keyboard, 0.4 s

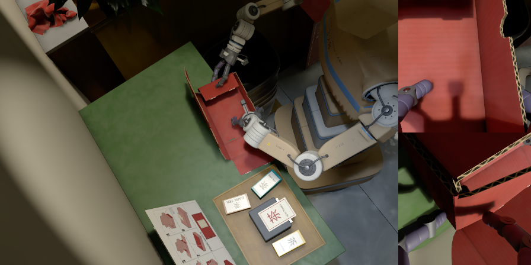R -160 1616 793, -52 49 -70, 35 -63 -70, 42, tips 0 -30 146, 0 29 146. L -46 1668 669, -16 81 56, 92 -8 38, 73, tips 0 44 146, 0 -46 146. Base. Camera 2549, -13 93 33, 99 14 0

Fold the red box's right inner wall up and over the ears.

R> a1 r1 x1 L> d12 r44 x22 thumb 0 -10 0 index 0 13 -1
